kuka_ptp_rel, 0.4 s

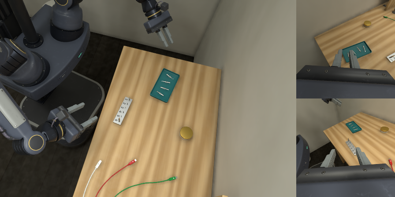R joints 19 17 -15 105 48 76 55, 428 -250 190, 26 84 -48, 94 -33 -7, 58. L joints 2 16 0 114 52 6 91, 555 197 183, 72 -28 -63, -43 -90 -9, 19. Torso joints 461. Camera 685 -513 988, -10 46 -88, 90 42 12

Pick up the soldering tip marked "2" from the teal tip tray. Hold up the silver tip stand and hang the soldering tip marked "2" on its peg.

R: PTP_REL {A1 -3.12, A2 5.26, A3 1.06, A4 -5.90, A5 -5.00, A6 -1.69, A7 0.33}
L: PTP_REL {A1 -27.37, A2 10.27, A3 -30.59, A4 -8.50, A5 -12.78, A6 10.35, A7 26.01}
